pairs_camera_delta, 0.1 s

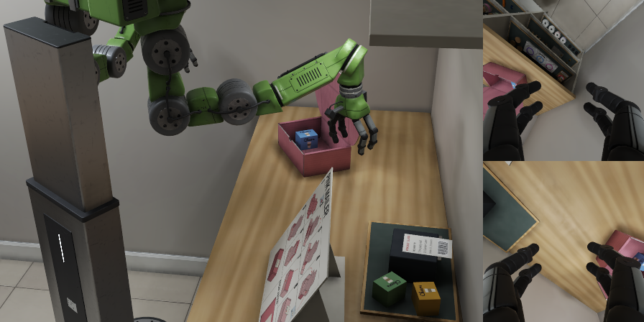R 303 -53 1859, 12 83 55, -63 -36 68, 75, tips 18 -45 147, 18 45 147, -18 46 146, -18 -46 147. L -193 -331 2368, 50 78 38, -43 -16 89, 70, tips 18 43 147, 18 -43 147, -18 -43 147, -18 43 147. Base. Camera 1931, -3 -88 -48

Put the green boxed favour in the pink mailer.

R: position x=+16 y=+38 z=-41 rotation rx=-0.7 ry=+0.1 rz=+0.9 grip=+1 thumb thumb_x=+0 thumb_y=+0 thumb_z=+0 index index_x=+0 index_y=+1 index_z=+0 middle middle_x=+0 middle_y=+0 middle_z=+0 ring ring_x=+0 ring_y=-1 ring_z=+0 | L: position x=+1 y=+0 z=-1 rotation rx=+0.0 ry=+0.0 rz=+0.0 grip=-1 thumb thumb_x=+0 thumb_y=+0 thumb_z=-1 index index_x=+0 index_y=+0 index_z=+0 middle middle_x=+0 middle_y=+0 middle_z=+0 ring ring_x=+0 ring_y=+0 ring_z=-1
